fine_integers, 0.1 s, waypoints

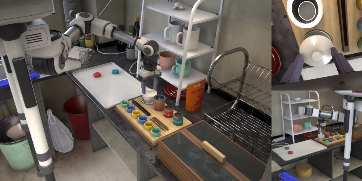R 703 -41 95, 0 1 -100, -100 0 0, 61. Base. Camera 14 -985 784, 46 72 -51, 84 -54 -1
70344,-4099,9541,-22157,22234,89,6093,0,0,0

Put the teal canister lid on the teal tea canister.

70344,-4100,9641,-22194,22251,131,6090,-101,-59,5
